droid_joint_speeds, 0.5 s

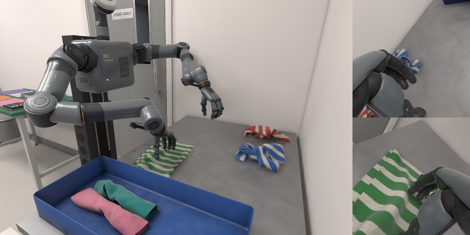R joints 27 52 -46 112 83 -62 -50, 457 -101 833, 0 2 -100, -8 100 2, 75, tips 17 1 124, 28 92 125, 6 93 125, -17 92 121. L joints 75 71 -93 117 50 -40 58, 590 134 960, 0 0 -100, -90 43 0, 44, tips 17 -16 124, 26 -77 124, 6 -77 125, -15 -77 121. Torso joints 690. Base. Camera 885 -756 1260, -45 83 -32, 88 48 0

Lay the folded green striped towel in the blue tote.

[0.01, -0.07, -0.04, -0.13, -0.01, 0.03, -0.08, 0.22, 0.000, 0.000, 0.000, 0.000, 0.000, 0.000, 0.000, 0.000, 0.000, 0.000, 0.000, 0.000, 0.00, 0.00, 0.00, 0.00, 0.00, 0.00, 0.00, 0.54, 0.000, 0.000, 0.000, 0.000, 0.000, 0.000, 0.000, 0.000, 0.000, 0.000, 0.000, 0.000, 0.000, 0.000, 0.000, 0.000]
